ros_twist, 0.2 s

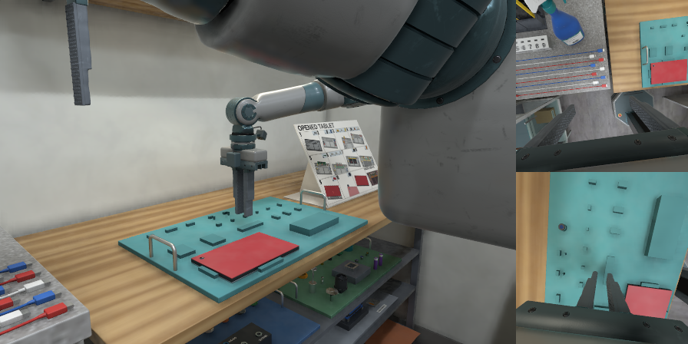R 592 -162 58, -1 0 -100, -100 3 1, 22. L 439 366 350, 0 0 -100, 0 -100 0, 128. Base. Camera -35 497 345, 65 -74 -20, -75 -66 0

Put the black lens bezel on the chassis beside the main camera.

right_twist: {linear: {x: 0.179, y: -0.177, z: -0.013}, angular: {x: 0.00, y: -0.01, z: 0.00}}
right_gripper: {position: 0.022}
left_twist: {linear: {x: 0.000, y: 0.000, z: 0.000}, angular: {x: 0.00, y: 0.00, z: 0.00}}
left_gripper: {position: 0.128}
cmd_vel: {linear: {x: 0.000, y: 0.000}, angular: {z: 0.00}}
